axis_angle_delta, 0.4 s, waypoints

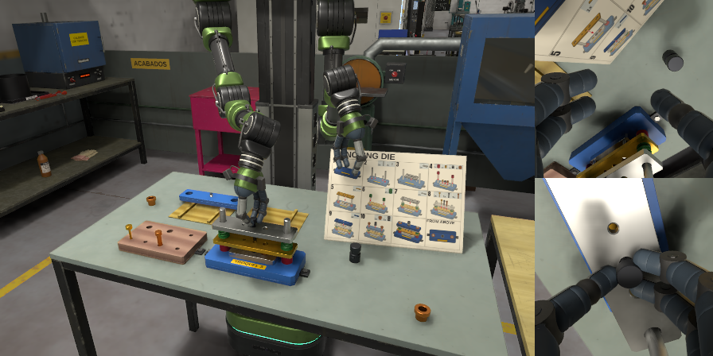R 655 123 1025, -9 2 -100, -96 28 9, 8, tips 0 -12 145, 12 16 146, -12 11 146. L 463 340 1122, 0 0 -100, 77 64 0, 41, tips 0 29 145, 12 -28 146, -12 -29 147. Base. Camera 1504 453 1540, -87 -29 -40, -31 95 -2

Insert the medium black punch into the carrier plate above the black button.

right position: 0.0 0.0 3.5; rotation: 0.55 -0.71 0.44 0.1; gripper: 0.0; thumb: 0.0 1.3 -0.6; index: 0.0 -1.1 -0.4; middle: 0.0 -0.9 -0.4
left position: -0.1 0.0 0.0; rotation: 0.28 -0.96 -0.06 0.1; thumb: 0.0 0.0 0.0; index: 0.0 0.0 0.0; middle: 0.0 0.0 0.0
base: 0.0 0.0 0.0
